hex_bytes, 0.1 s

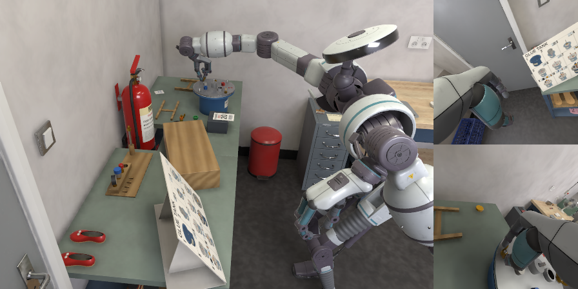R -62 830 1964, 3 100 3, 81 -4 58, 4, tips 8 40 152, 27 74 155, 9 54 91. L 262 623 580, 0 100 0, 95 0 33, 40, tips 21 -27 153, 30 -88 155, 6 -88 154. Base. Camera 1006, 2 56 83, 100 -3 0

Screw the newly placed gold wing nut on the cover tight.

800800800800800800F86800800800800800800800800800800800800800800800A89800800800800800800800800800800800800
